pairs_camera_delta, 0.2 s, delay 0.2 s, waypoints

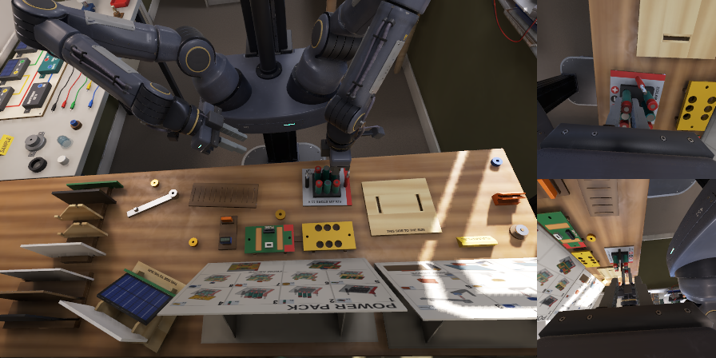R -69 -90 752, 78 30 54, 0 -87 49, 28. L 188 -33 839, 10 49 87, -4 87 -49, 17. Base. Camera 1659, -11 -49 -87

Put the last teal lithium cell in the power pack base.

R: position x=+0 y=+1 z=+0 rotation rx=+0.0 ry=+0.0 rz=-0.1 | L: position x=+1 y=+2 z=+5 grip=-17
